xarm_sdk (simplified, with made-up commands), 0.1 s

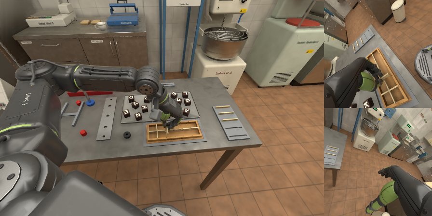R 391 -412 348, 0 0 -100, 100 0 0, 96, tips 15 -12 123, 21 106 124, 4 106 125, -13 107 122, -28 104 102. L 387 159 55, -7 21 -98, -54 82 22, 0, tips 15 -39 124, 24 -54 125, 6 -53 125, -10 -43 56, -22 -41 51. Base. Head 27 47. Camera 93 35 491, 61 31 -73, 45 -89 0
right.set_servo_cartesian([391.0, -411.9, 348.5, -179.9, -0.1, 90.0])
right.set_gripper_position(850)
right.move_thumb(14.9, -12.0, 123.1)
right.move_index(21.1, 105.6, 124.2)
right.move_middle(3.9, 106.3, 125.3)
right.move_ring(-12.5, 106.7, 121.6)
right.move_little(-28.2, 104.4, 102.2)
left.set_servo_cartesian([387.1, 159.0, 55.2, 167.5, 3.0, -147.2])
left.set_gripper_position(0)
left.move_thumb(14.7, -39.0, 124.1)
left.move_index(23.8, -53.8, 125.2)
left.move_middle(6.0, -53.5, 125.2)
left.move_ring(-10.0, -42.5, 56.2)
left.move_little(-21.9, -41.4, 50.9)
base.move(0.0, 0.0, 0.0)
head.move(26.5, 46.5)

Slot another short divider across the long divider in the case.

right.set_servo_cartesian([391.0, -412.0, 348.4, -179.9, -0.1, 90.0])
left.set_servo_cartesian([386.4, 162.1, 49.3, 167.3, 3.0, -148.0])
left.move_thumb(15.7, -49.0, 120.9)
left.move_index(22.7, -49.0, 123.4)
left.move_middle(5.3, -47.7, 122.6)
left.move_ring(-10.2, -42.0, 56.0)
left.move_little(-21.2, -40.5, 51.6)
base.move(0.1, 0.0, 0.0)
